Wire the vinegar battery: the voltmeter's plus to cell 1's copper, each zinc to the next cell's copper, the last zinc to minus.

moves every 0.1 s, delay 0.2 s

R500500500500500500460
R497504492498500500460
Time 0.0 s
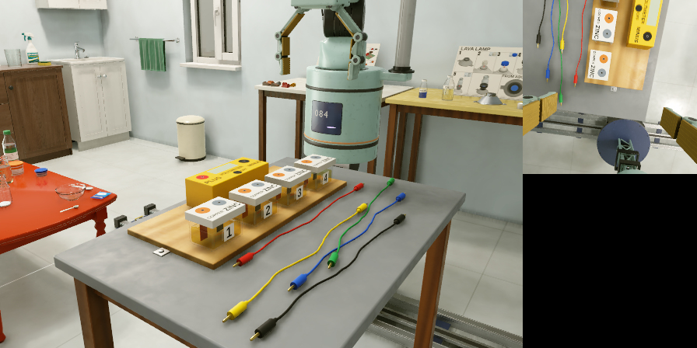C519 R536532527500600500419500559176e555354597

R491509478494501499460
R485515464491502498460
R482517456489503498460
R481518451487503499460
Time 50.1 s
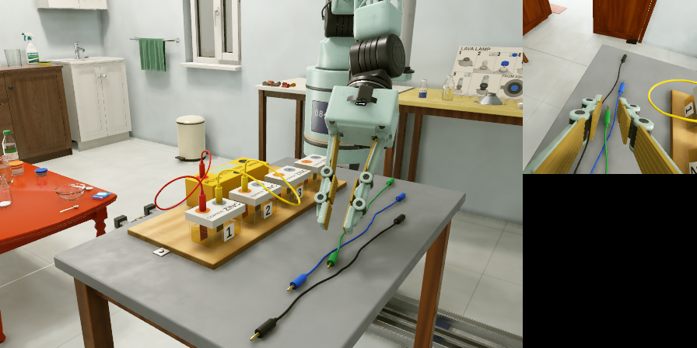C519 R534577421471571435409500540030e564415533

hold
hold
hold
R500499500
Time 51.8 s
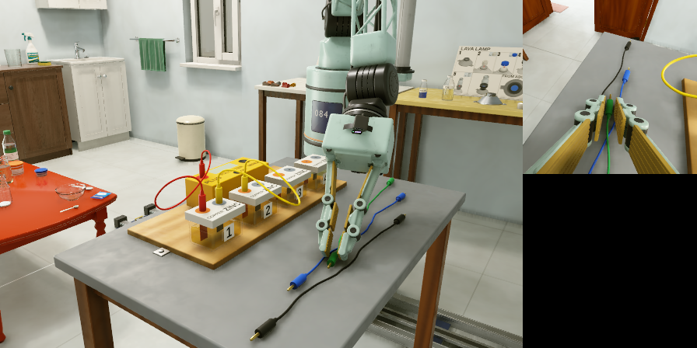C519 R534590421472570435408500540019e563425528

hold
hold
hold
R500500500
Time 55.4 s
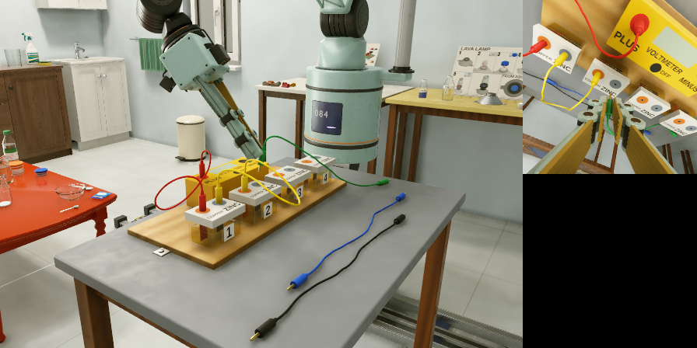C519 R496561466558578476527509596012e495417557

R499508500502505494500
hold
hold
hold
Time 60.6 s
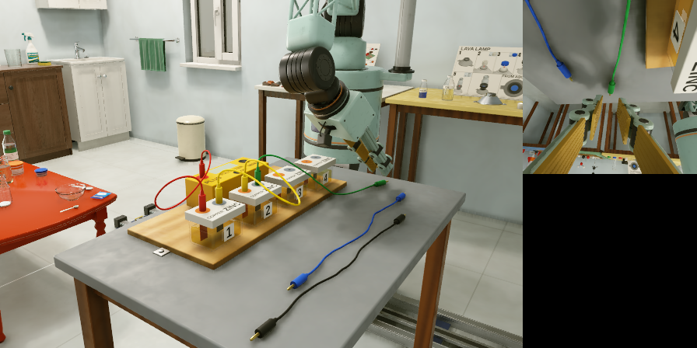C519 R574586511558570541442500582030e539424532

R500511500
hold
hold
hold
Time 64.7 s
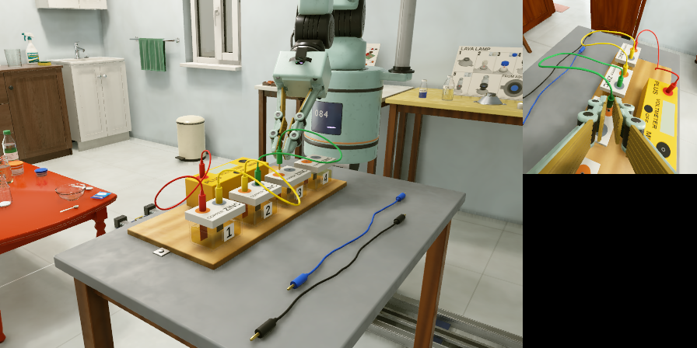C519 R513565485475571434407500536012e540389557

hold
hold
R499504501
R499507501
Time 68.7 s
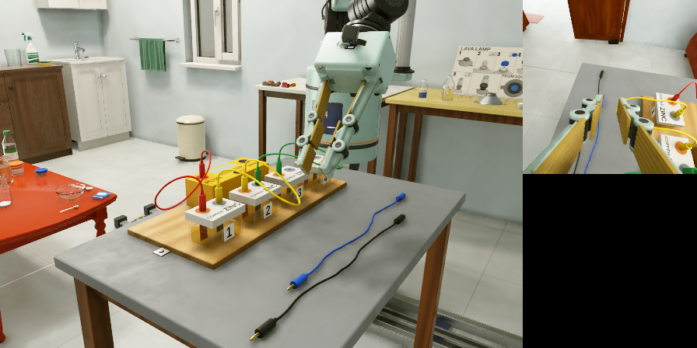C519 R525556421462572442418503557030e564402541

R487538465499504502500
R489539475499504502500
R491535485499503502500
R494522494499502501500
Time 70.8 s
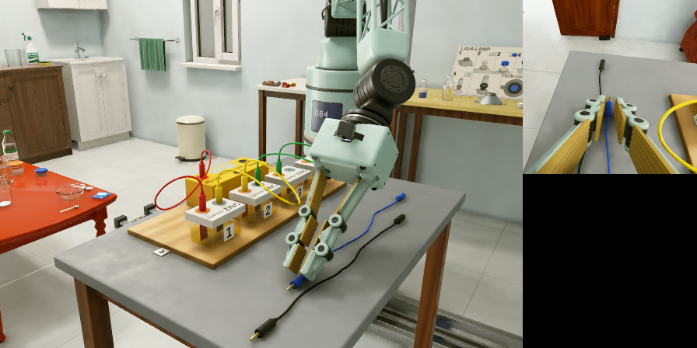C519 R519590404455571445423500563019e563437523

R500500500
R500500500500500500481
hold
hold
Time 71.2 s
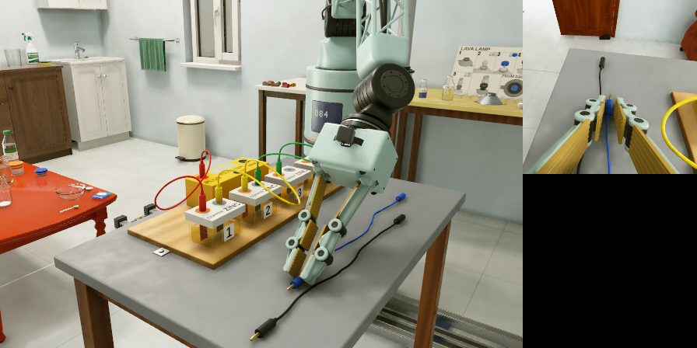C519 R519591404456571445422500563019e563437522

hold
hold
hold
R501498500500501499500
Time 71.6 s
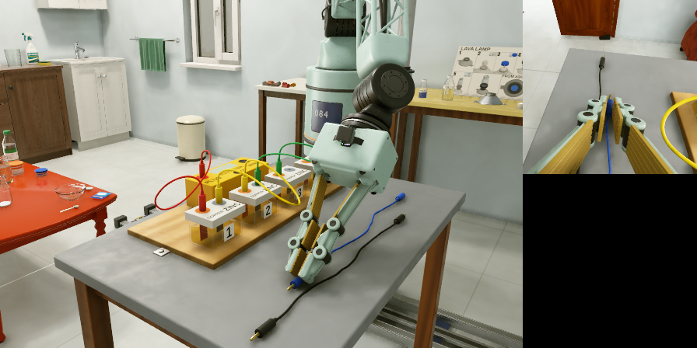C519 R519590404455571445422500563012e563437523

R503490502499504496500
R507481506498507492500
R515477514497509487500
R523480521497509484500
R530484527498509482500
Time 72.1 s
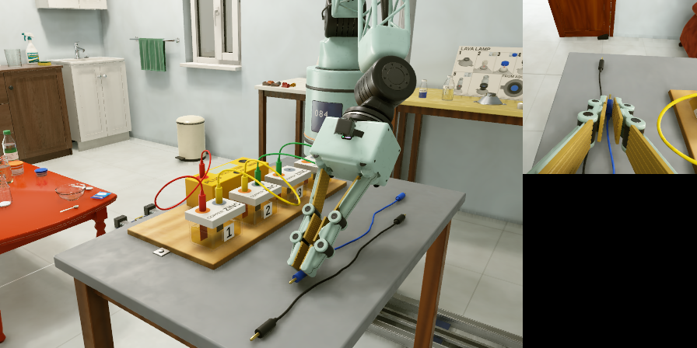C519 R521585406457572446427508568012e564430526

R533488532500509481500
R535491537501509481500
R535493541502509481500
R533495544503509481500
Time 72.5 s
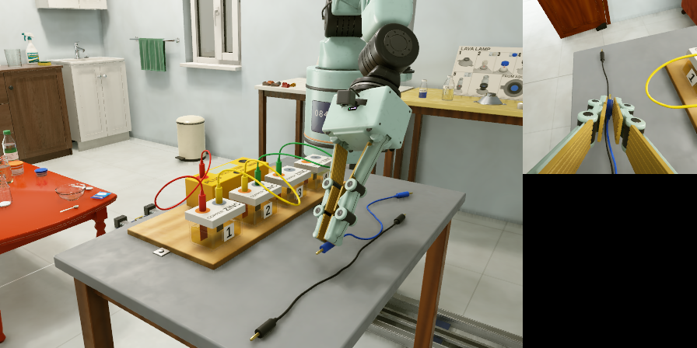C519 R534578417469579447442528576012e566415533

R530496546504508480500
R525495548504507480500
R519495551505507480500
R511495554506507480500
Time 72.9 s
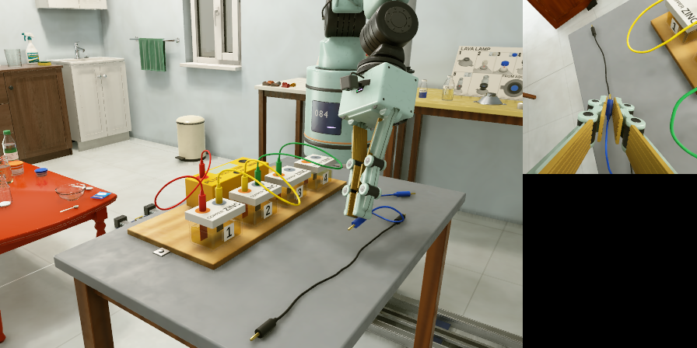C519 R547575433484586452461540583012e566402541

R504494553506506480500
R496495556507506480500
R489493553508507479500
R480489542507506480500
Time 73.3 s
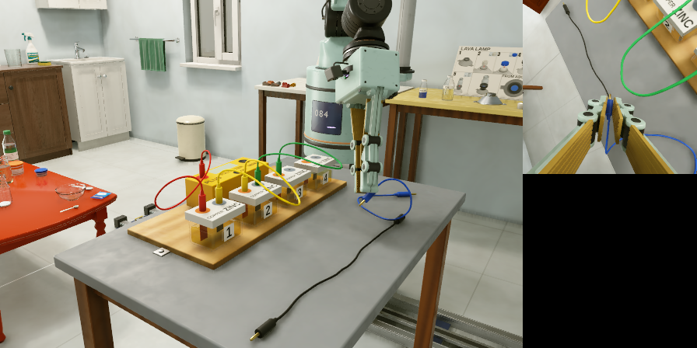C519 R551569451502590456481543588012e557391550

R475491544509506480500
R469489538508507481500
R464488535508507481500
R461490531509507481500
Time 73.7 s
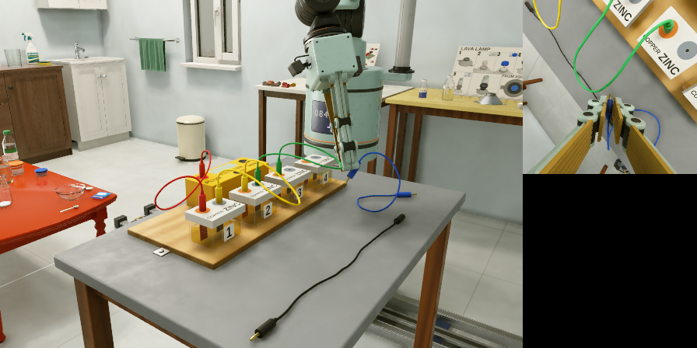C519 R543565471522591464501537593012e539386559

R459491527509507481500
R459494524508507482500
R460498521508506482500
R465503517508506482500
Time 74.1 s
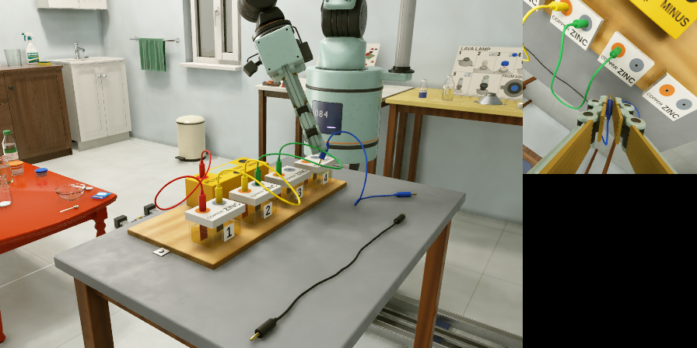C519 R529561482539587470518525595012e524388564

R471509512508506482500
R481513507506506484500
R490515503504505486500
R496511501502503492500
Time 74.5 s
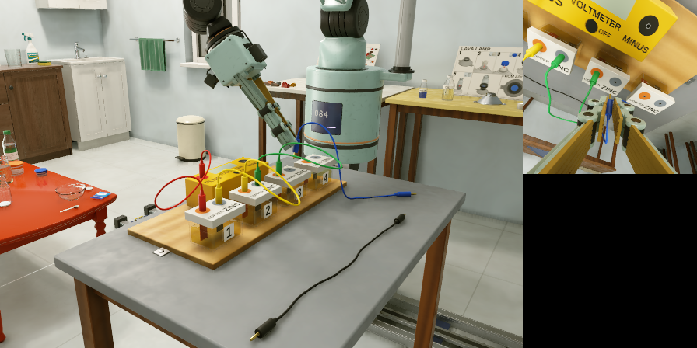C519 R514562490560576475532506594012e500402565

hold
hold
R500500500500501501500
hold
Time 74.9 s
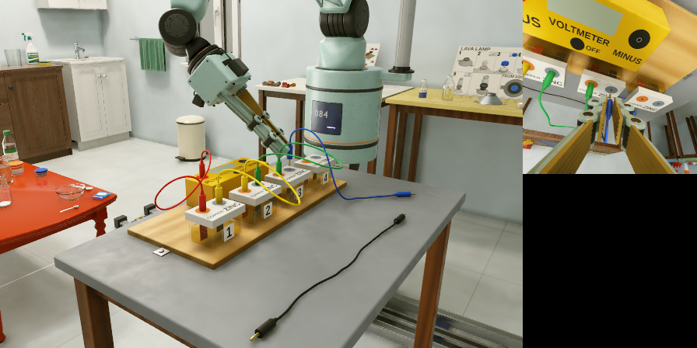C519 R512565490566570475536500593012e495407564

hold
hold
hold
R500504501
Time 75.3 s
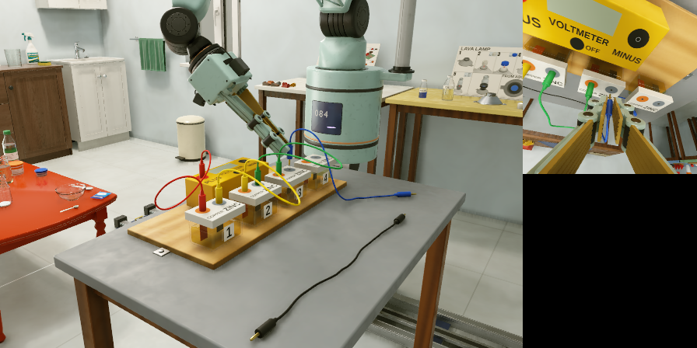C519 R512565490566571474536500593012e496407564

R500507501499500499500
R500509500
R500509500
R500509500
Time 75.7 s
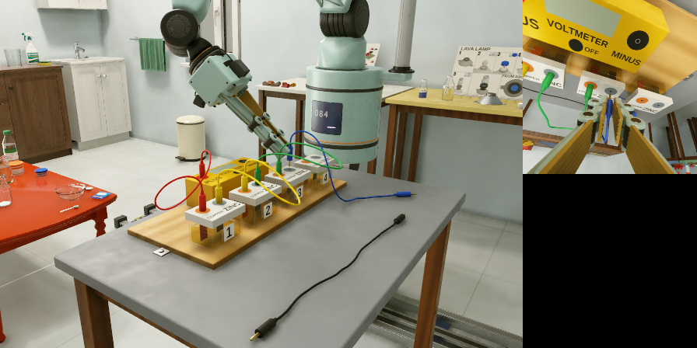C519 R512567491566571474536500593012e495408564

R500509500501500501500
R500510500
R500511500501500502500
R500510500
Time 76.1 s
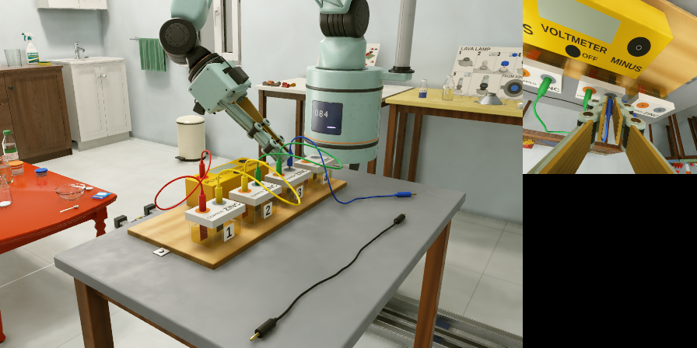C519 R512571491567570474536500593012e494412562

R501512500
hold
R501508500
hold
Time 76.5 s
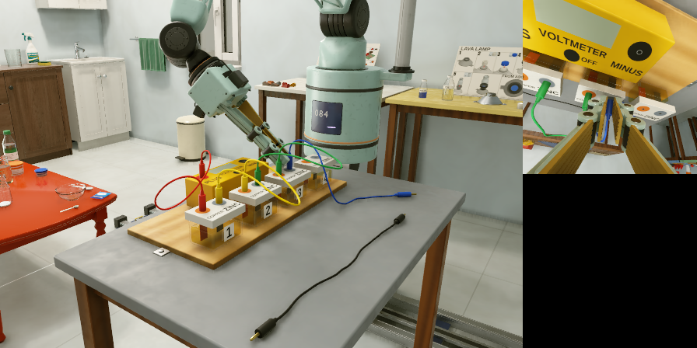C519 R512572490567570474536500593012e493413562

hold
R500504500500500501500
R500501500500500500512
R500500500
hold
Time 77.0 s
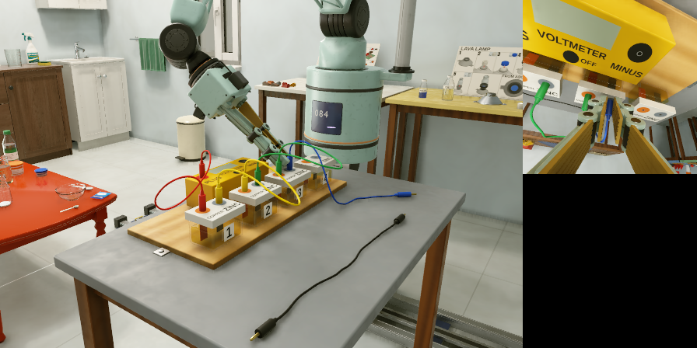C519 R512572490567570474536500593012e493413562

hold
R499499500500500501500
R493490503499498505500
R490478508497495509500
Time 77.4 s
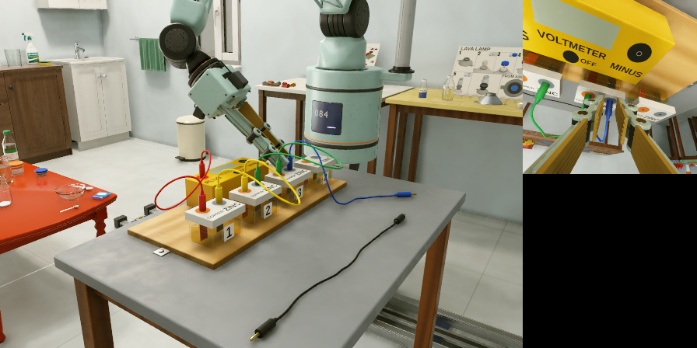C519 R512572491567570474536500593024e493412562

R500468512497493513500
R515468511497492515506
R534474509498491513500
R546482507499491510500
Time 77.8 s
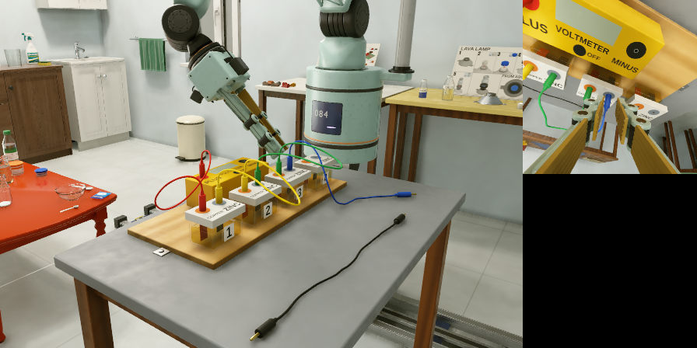C519 R511563494559577475529509595024e502397569

R552491504500491507500
R554496502501491505500
R553505499502492501500
R553511498502493497500
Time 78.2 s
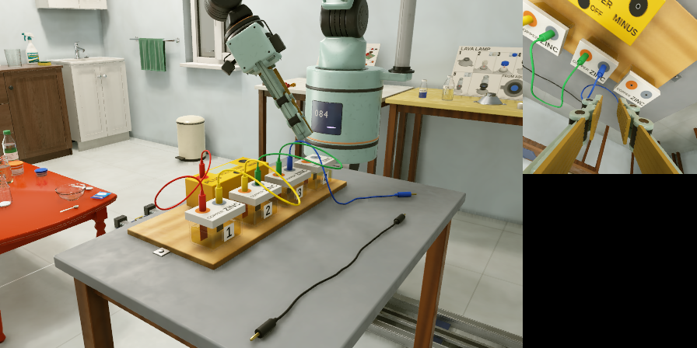C519 R530556497550584479516515598030e521385569

R552515497503494494500
R551516496504494493500
R551518496504493492500
R550519497504493491500
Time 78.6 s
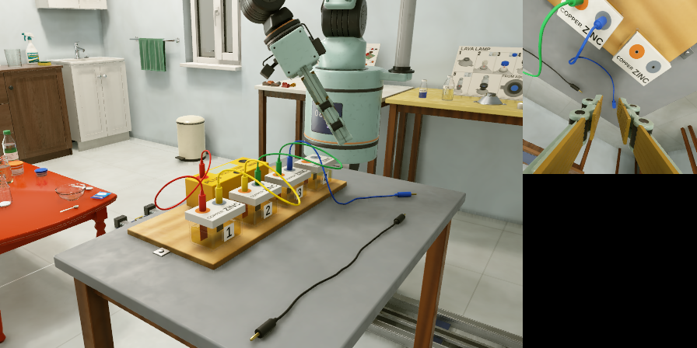C519 R552561496554583487507511599030e531389560

R549521497504493491500
R546523496504493491500
R537526496504492490500
R525526497504493490500
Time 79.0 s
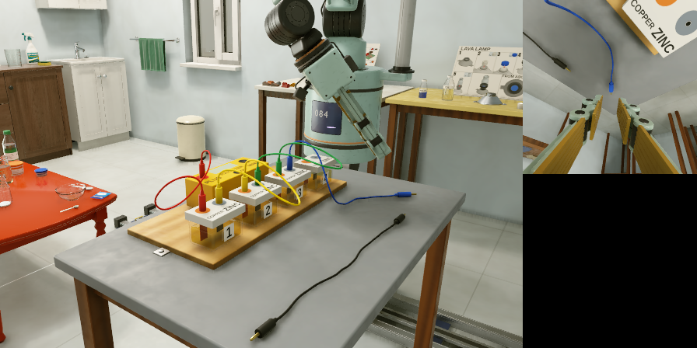C519 R573569494563578499497504600030e538401547

R512517498502496493500
hold
R500500500
hold
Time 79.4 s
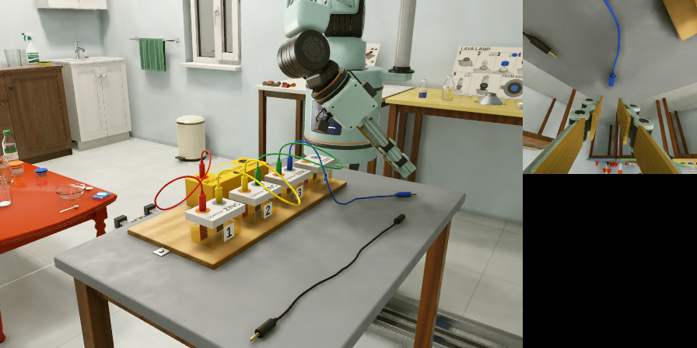C519 R582577493570571509488500599030e538413539

hold
hold
R500514500
R501527500
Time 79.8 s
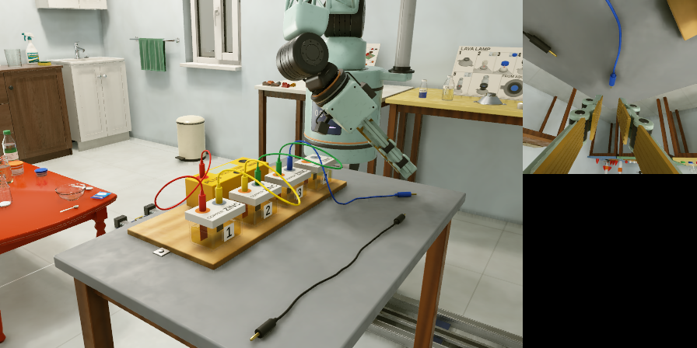C519 R582577493570571508489500599030e538413539

R501532499
R500525500
R499516500
R500510500
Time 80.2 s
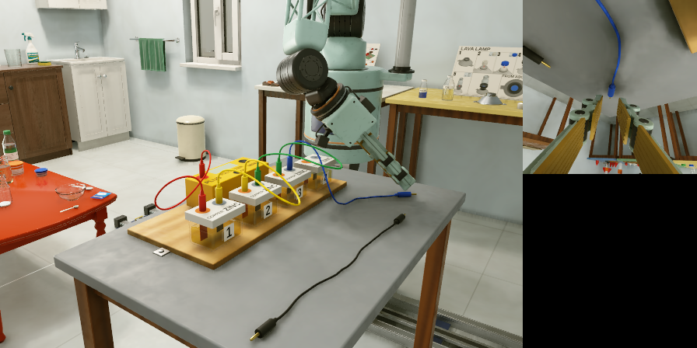C519 R582587493571570508489500599030e537422534

R500504500
hold
hold
R500500500500500501470
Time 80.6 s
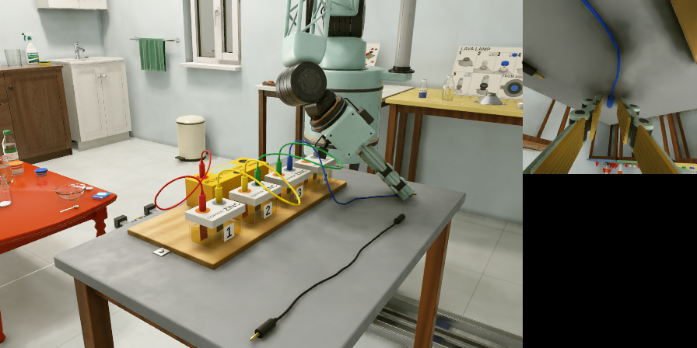C519 R582591493571570508489500599030e536424534

hold
R500500500500500500500
hold
hold
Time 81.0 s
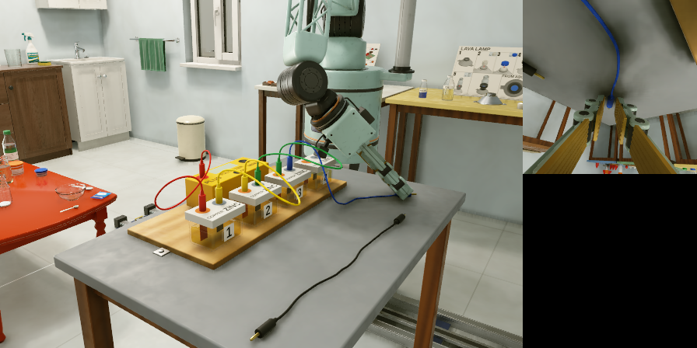C519 R582591493570571508489500599012e537424534

hold
R500496500499499502500
R499488501496498507500
R497480502493496511500
R494476503492494515500
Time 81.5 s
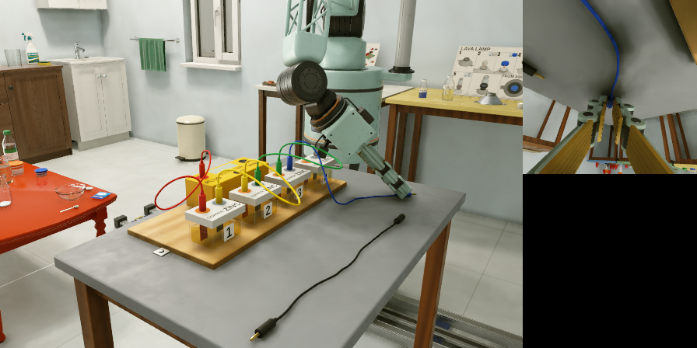C519 R582591493570571507489501599012e537423534

R491477503491493516500
R488478504491493517500
R484480505491493517500
R482481506491494517500
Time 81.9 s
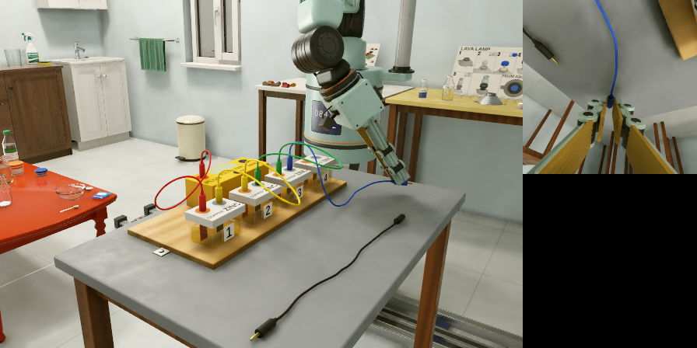C519 R579581494554584501480511597012e547401545

R480482507491494517500
R478483507491493517500
R476484507492493517500
R475485508492494517500
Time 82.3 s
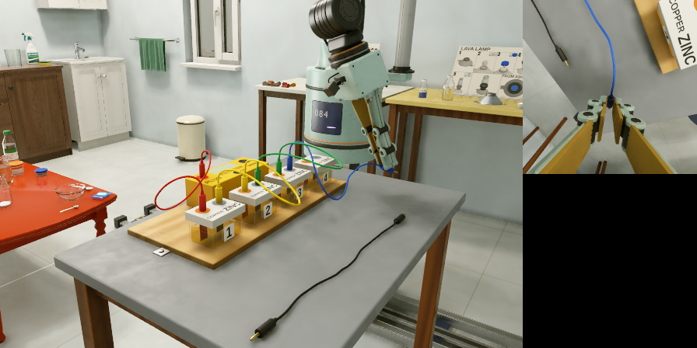C519 R571573497534594492468519593012e554386556

R474485509492494517500
R473486508491493517500
R472488508491493517500
R472490509492494517500
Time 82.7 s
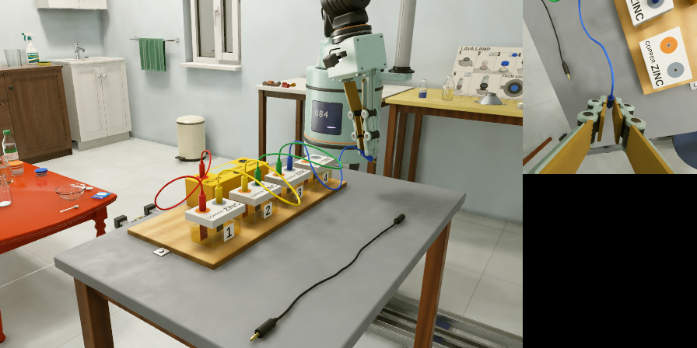C519 R562567500516597483456522587012e558378564

R471492510492494517500
R471496511492494517500
R472499512491493517500
R474500511491493518500
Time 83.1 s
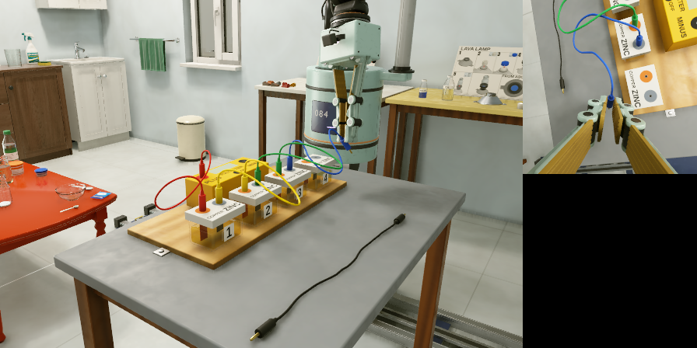C519 R549560503494595470441521578012e561370572

R476501508492494518500
R477504507493494518500
R480506506493494518500
R484509504492494518500
